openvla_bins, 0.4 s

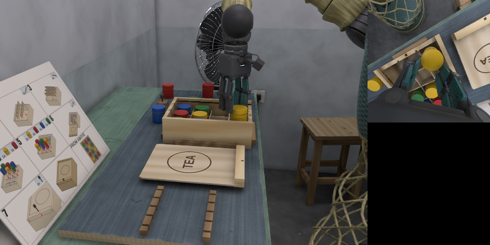R 144 -55 1014, 1 92 38, -81 23 -54, 45. Base. Camera 469, -1 -92 -38

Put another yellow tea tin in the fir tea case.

128 157 140 128 128 128 80 128 128 128
